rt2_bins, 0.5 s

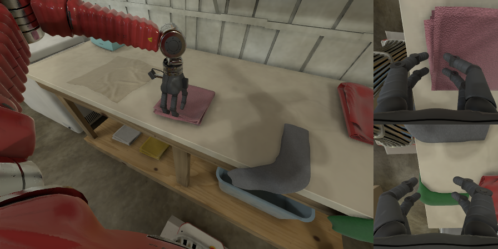R 459 -300 157, 0 0 -100, 100 0 0, 70, tips 18 -43 147, 18 43 147, -18 43 147, -18 -43 147. L 471 270 46, -4 0 -100, 100 6 -4, 28, tips 18 22 147, 18 -22 147, -18 -22 147, -18 22 146. Camera 110 36 438, 59 30 -75, 46 -89 0

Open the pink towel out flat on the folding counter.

0 128 128 128 128 128 128 113 128 128 128 128 128 128 128 128 128 128 128 128 129 128 151 128 128 128 145 128 138 128 128 119 128 128 119 128 128 137 128
